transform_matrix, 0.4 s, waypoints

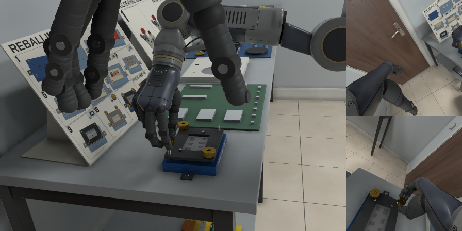R 486 -46 69, 0 0 -100, 17 99 0, 17, tips 15 29 124, 25 61 126, 6 60 125, -10 43 56, -22 42 51. L 362 290 302, 0 0 -100, -100 0 0, 96, tips 15 12 123, 21 -106 124, 4 -106 125, -13 -107 122, -28 -104 102. Base. Camera 272 521 390, 30 -86 -41, -95 -29 -9
right matrix: -0.985 0.172 0.000 0.486 0.172 0.985 -0.001 -0.046 0.000 -0.001 -1.000 0.069; gripper: 0.017; thumb: 0.015 0.029 0.124; index: 0.025 0.061 0.126; middle: 0.006 0.060 0.125; ring: -0.010 0.043 0.056; little: -0.022 0.042 0.051
left matrix: 0.000 -1.000 -0.003 0.362 -1.000 0.000 0.001 0.290 -0.001 0.003 -1.000 0.302; gripper: 0.096; thumb: 0.015 0.012 0.123; index: 0.021 -0.106 0.124; middle: 0.004 -0.106 0.125; ring: -0.013 -0.107 0.122; little: -0.028 -0.104 0.102
base: 0.000 0.000 0.000

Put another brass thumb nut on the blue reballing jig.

right matrix: -0.985 0.172 -0.030 0.485 0.172 0.985 0.001 -0.047 0.030 -0.004 -1.000 0.068; gripper: 0.001; thumb: 0.016 0.042 0.120; index: 0.023 0.052 0.123; middle: 0.006 0.056 0.123; ring: -0.011 0.042 0.056; little: -0.021 0.041 0.051
left matrix: 0.000 -1.000 -0.002 0.362 -1.000 0.000 0.001 0.290 -0.001 0.002 -1.000 0.302
